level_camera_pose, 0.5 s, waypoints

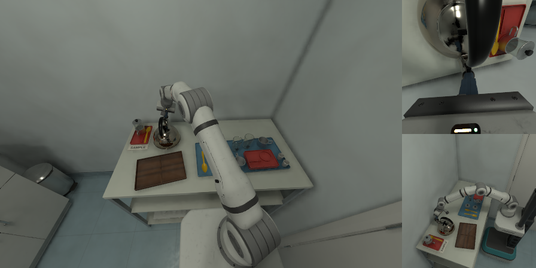R -243 578 733, -27 92 28, -96 -26 -5, 0. Base. Camera 1571, 0 72 69, 100 0 0
R439645433473592528404474495000 B500500500

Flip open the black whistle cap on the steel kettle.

R439645428473592528404474495001
